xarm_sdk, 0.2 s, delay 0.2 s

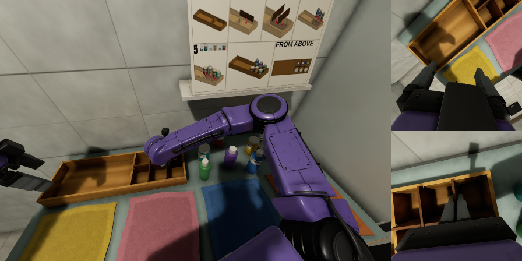R 529 -76 842, 49 -13 -86, -26 -97 0, 9. L 491 275 1013, 11 -24 -97, -90 -43 0, 94. Base. Head -25 42. Camera 125 -35 1357, 67 -31 -67, -42 -91 0
right.set_servo_cartesian([528.6, -75.9, 842.5, -179.9, -30.2, -15.0])
right.set_gripper_position(78)
left.set_servo_cartesian([491.0, 274.6, 1013.4, -180.0, -15.1, -64.8])
left.set_gripper_position(850)
base.move(0.0, 0.0, 0.0)
head.move(-25.0, 41.9)

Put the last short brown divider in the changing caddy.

right.set_servo_cartesian([528.5, -76.4, 841.5, -180.0, -30.2, -15.0])
right.set_gripper_position(241)
left.set_servo_cartesian([491.5, 274.7, 1013.2, -180.0, -15.1, -64.8])
base.move(-0.1, 0.0, 0.0)
